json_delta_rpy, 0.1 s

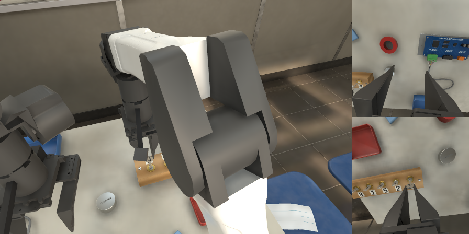R 401 -192 86, -1 -1 -100, -9 100 -1, 17. L 268 -5 107, 0 -1 -100, 5 100 -1, 75. Camera 84 -195 492, 72 -15 -68, -22 -97 -2

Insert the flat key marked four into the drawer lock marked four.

{"right": {"position": {"x": 0.7, "y": 0.2, "z": -1.0}, "rotation": {"roll": 0.1, "pitch": -0.2, "yaw": 0.0}, "grip": 0.16}}
